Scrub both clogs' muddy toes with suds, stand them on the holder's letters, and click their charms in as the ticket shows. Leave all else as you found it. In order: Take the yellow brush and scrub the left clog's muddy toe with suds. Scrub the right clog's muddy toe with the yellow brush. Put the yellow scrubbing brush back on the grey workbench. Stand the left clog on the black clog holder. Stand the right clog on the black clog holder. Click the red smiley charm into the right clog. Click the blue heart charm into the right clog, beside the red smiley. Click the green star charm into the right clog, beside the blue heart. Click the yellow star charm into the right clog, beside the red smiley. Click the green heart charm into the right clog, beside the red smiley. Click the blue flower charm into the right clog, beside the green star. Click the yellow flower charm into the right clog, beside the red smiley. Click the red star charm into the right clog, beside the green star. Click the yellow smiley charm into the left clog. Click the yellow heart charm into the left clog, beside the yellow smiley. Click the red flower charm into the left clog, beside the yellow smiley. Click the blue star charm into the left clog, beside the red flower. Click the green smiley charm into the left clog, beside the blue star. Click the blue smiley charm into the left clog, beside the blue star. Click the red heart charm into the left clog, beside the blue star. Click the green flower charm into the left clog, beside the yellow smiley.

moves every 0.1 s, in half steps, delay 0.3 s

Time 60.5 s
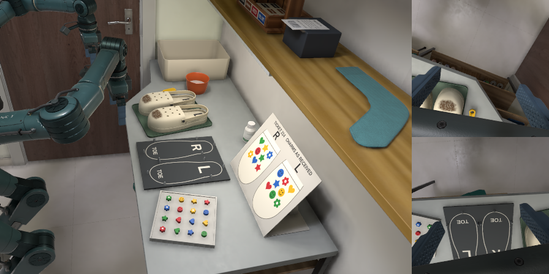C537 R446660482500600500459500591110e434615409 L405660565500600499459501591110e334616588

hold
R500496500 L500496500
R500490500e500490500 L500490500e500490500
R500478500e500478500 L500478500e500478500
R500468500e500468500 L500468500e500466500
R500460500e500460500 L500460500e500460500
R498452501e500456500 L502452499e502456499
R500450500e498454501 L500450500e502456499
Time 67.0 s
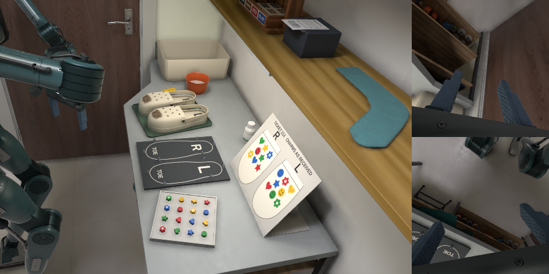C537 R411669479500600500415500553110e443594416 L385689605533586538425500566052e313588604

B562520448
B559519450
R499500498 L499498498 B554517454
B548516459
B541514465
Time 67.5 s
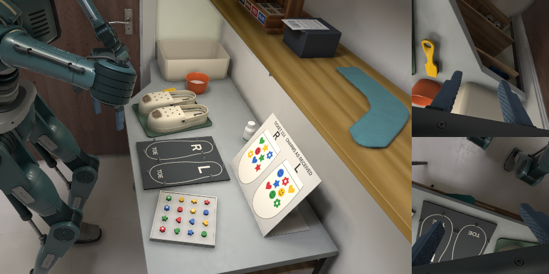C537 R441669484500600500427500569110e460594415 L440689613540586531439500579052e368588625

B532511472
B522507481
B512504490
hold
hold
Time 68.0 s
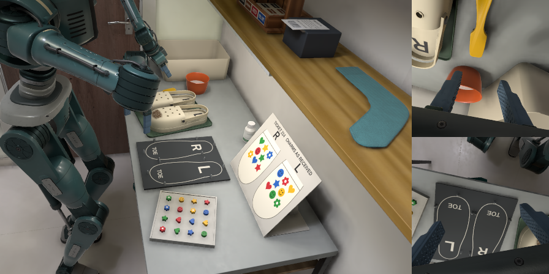C537 R461670484500600500437500577110e472594413 L476689612543586526450500586052e412588634

hold
hold
hold
hold
hold
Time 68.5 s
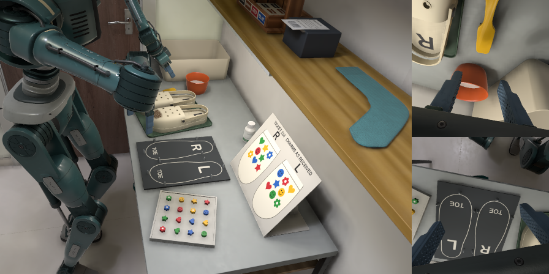C537 R463669484500600500438500579110e473594412 L480689611544586525451500587052e417588634

L503510500
L504524502
L506542500
L504552502
L503544500
L500530500
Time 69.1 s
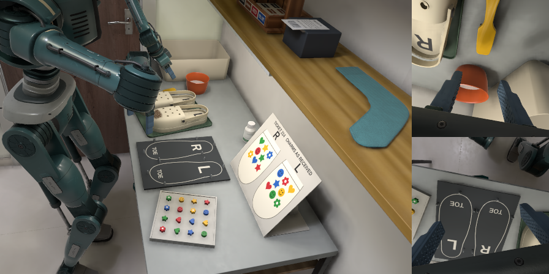C537 R463669484500600500438500579110e473594412 L481691611544586525451500587052e420589634

L500514500499500498500
L500504500
hold
hold
R502508511505496496460 L501516502500500500491
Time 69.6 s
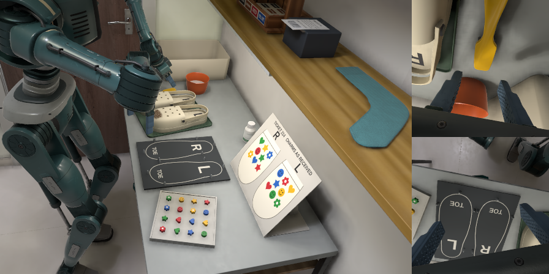C537 R463669484500600500438500579110e473594413 L482701611544586525451500587052e426594632

R505518527508490491460 L501534502
R510532552516480481460 L503548500
R511544575524470476460 L503552500
R513552589532466473460 L500538500
R514556596536464472460 L500518500500500500460
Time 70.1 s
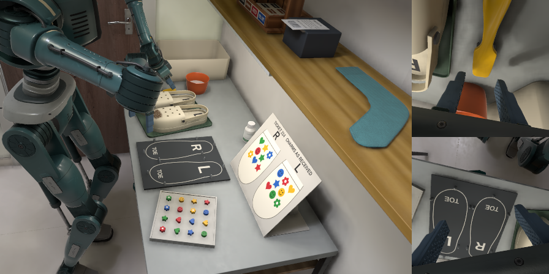C537 R464672488505600504434500575091e474595414 L482706612544586524451501587043e428596631

R512556600537462473460 L500504500500500500460
R511556602540462476460 L500498500500500500465
R509550593538464480460 L500484500
R505544583537468484460e472564514 L500464500e489474509
R504532560528476489467e467560505 L500436500
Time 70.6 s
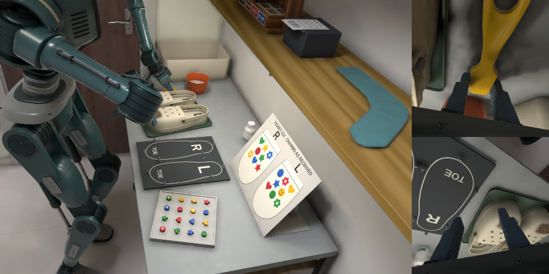C537 R467685510521591535415500552051e473609423 L482713612545586524451501587030e432601629

R503520537518484493500e470548499 L503410500498500501500
R502508517510494497500 L508402503498506507500
L519410507495516512500
L535442510491528521500
L544474512491538526500
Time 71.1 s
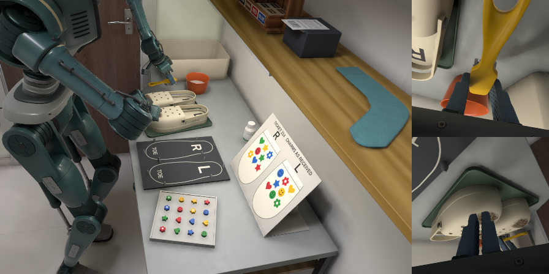C537 R468696530518574564404500527001e466624427 L483696612544587524451501587029e426593632

L550496515492542531500
L553504518493546532500
L555506518496548535500
L557506520500550537500
L556504523501550538500
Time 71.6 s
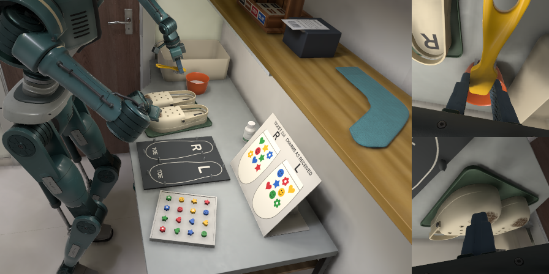C537 R468696530519574565404500528000e465625426 L494686616528596506480500598029e421587634

L555504524504548536500
L547502521506542529500
L534500515506530519500
L518500511505518512500
L508500506
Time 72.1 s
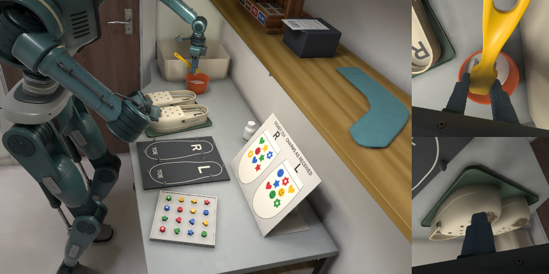C537 R468696530519574565404500528000e465625426 L509687622496600501526500597029e446591624

L503500503
L501500502500500500500
hold
L500500500
R501506502 L500504500
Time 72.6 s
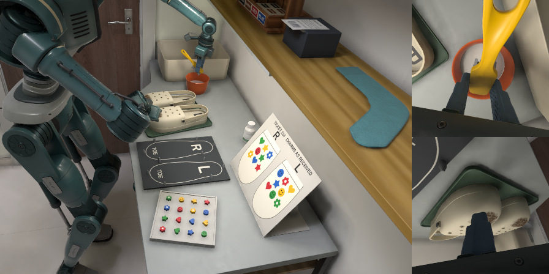C537 R468696530519574565404500528000e465625426 L513687623489599504537500593029e455594618

R501518502 L500516500e509504492
R500534500e480526501 L502530499
R500550500e470538502 L502550499
R502556499e471538506 L502564499
R500554500e471536509 L502568499
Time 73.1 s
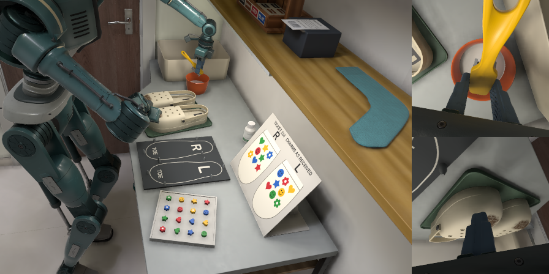C537 R468698530519574565404500528000e465626427 L513689623489599504537500593029e455594617

R500548500e472530508 L501560502
R500532500e481522506 L500546500
R500520500e488514505 L500528500
R500514500e491510502 L500512500
R499516498e493508504 L500496500
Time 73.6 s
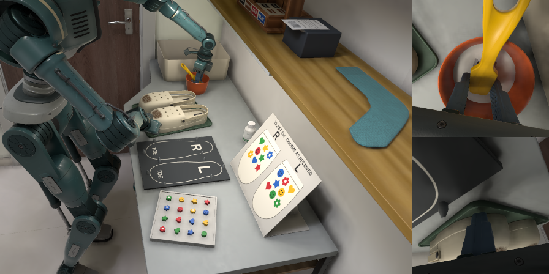C537 R468713530518574565404500528000e457636428 L513706623489599504537500593029e460606609

Re494506505 L500478500
L501454502
L501424502
L496410493500504500500
L485416471500516494500
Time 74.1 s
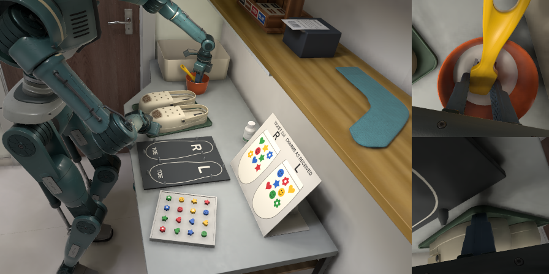C537 R468714530519573566404500528000e455638428 L513706623489599505537500593029e460607608

L471438445499530490500
L459470416497544484500e447458543
L450496393496554480500e452476533
L444504382495558478500e458488525
L444504382490558479500e466496519
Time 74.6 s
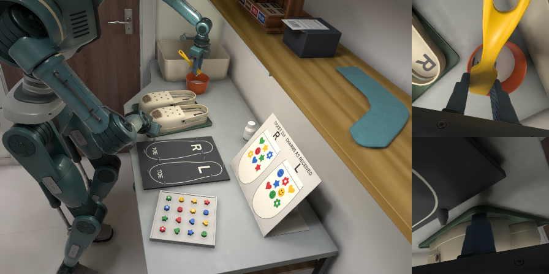C537 R468714530519573566404500528000e455638428 L509685615496600506551496586029e450590621

L444504382489558481500e478502511
L442504384487556482500
L441502382486556483500
L441502382484554485500e494526500
L441502382481554487500e505524496
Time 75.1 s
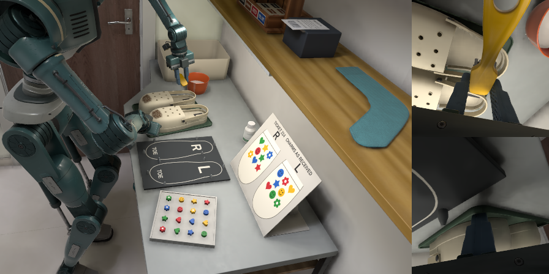C537 R468714530519573566404500528000e455638428 L495685586516599498584487553029e440587628

L439504383480554489500
L442506389479552491500
L450514406482544494500
L471526445489524496500
L487530479496510498500
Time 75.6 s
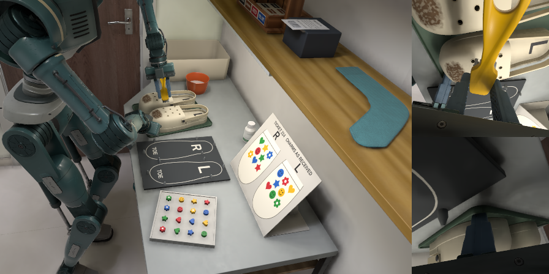C537 R468714530519573566404500528000e455638428 L477686551522593469597478502029e441593627

L497518497
hold
hold
hold
hold
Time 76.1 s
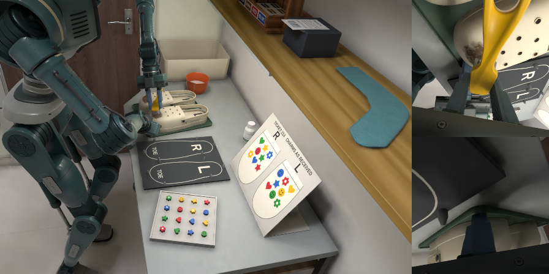C537 R468714530519573566404500528000e455638428 L471691540518590460596475488029e446599623

hold
L503502503
hold
hold
L500508500
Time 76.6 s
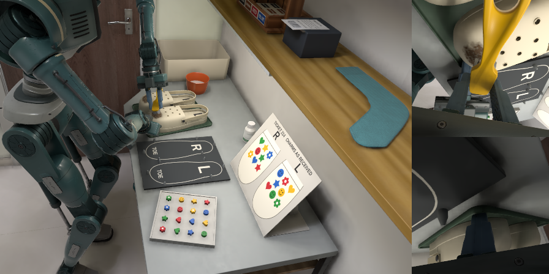C537 R468714530519573566404500528000e455638428 L471691540518590460596475488029e446599623

L500516500
L500522500
L500526500
L500524500
L497520500
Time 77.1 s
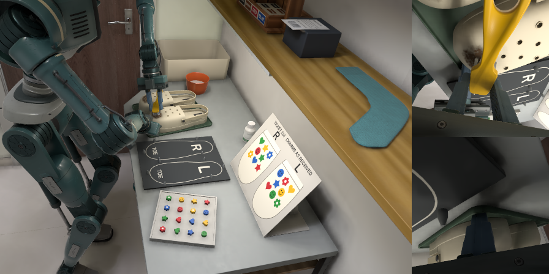C537 R468714530519573566404500528000e455638428 L471693540518590460596475488029e446600622

R500516497
L500510503500500500500
hold
hold
L490508516495502497500
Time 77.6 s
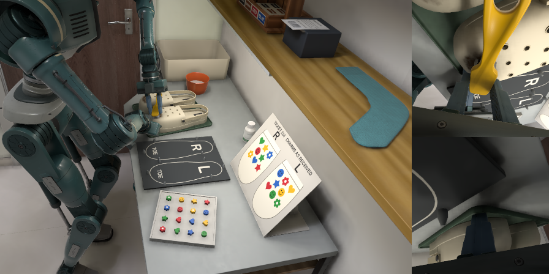C537 R468714530519573566404500528000e455638429 L471697540519590460596475488029e447603621

L479508531489502496500
L476510539492500497500
L481510533495500497500
L498508510500500500500
L517506486505500503500
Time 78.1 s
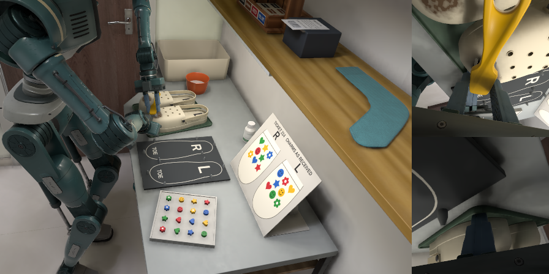C537 R468714531519573566404500528000e455638428 L468697543520587455595472488029e442602624

L537504457514498507500
L548504445521496509500e590514439
L543504452519496507500
L529504470511498504500
L509504498503500500500
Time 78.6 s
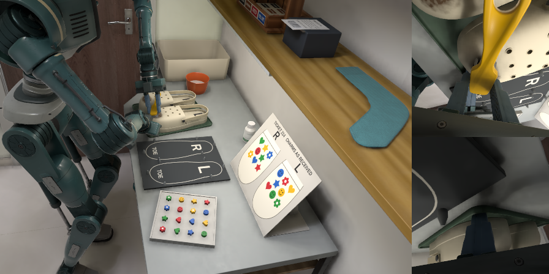C537 R468714531519573566404500528000e455638429 L471697540519590460596475488029e444602623

L487506525496500495500
L468508549488502492500
L458508562481502490500
L460510555485502495500
L473512539493502498500
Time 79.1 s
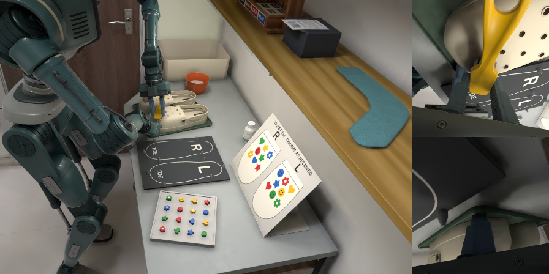C537 R468714531519573566404500528000e455638428 L474697536518592464596476487029e453603616

L496508511500500500500
L517506486506498500500
L537504457515498505500
L550504444522496507500
L546504450518498506500
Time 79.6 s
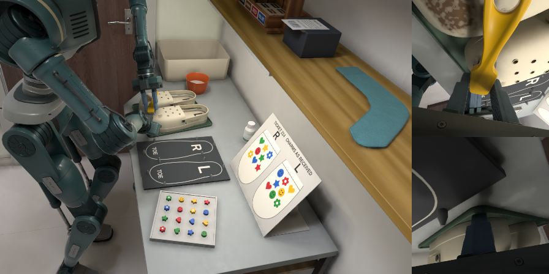C537 R468714531519573566404500528000e455638428 L466697545522587455595470489029e438601626

L529504470511498504500
L509504498503498500500
L487506525496500495500
L466508550486502493500
L457510563482504492500
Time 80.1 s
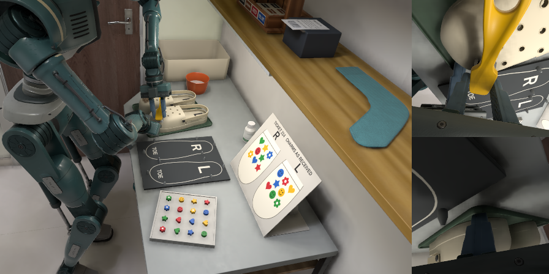C537 R468714531519573566404500528000e455638428 L475697534518593467596477487029e455605615

L463510555486502493500
L474512541492502497500
L496508511499500498500
L518506484507498502500
L537504457515498505500
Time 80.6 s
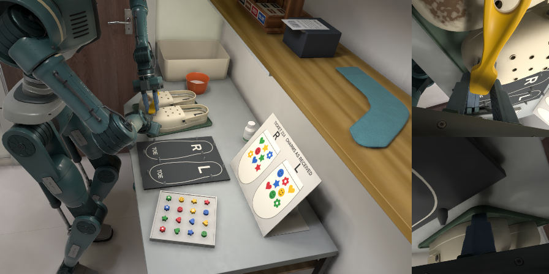C537 R468714531519573566404500528000e455638428 L467697545523586455594469488029e439602625

L548502445522496507500e591514437
L545504451518496506500e581508441
L531504468510498505500e547508460
L507504499503500500500e505506493
L487506525496500495500e473498523
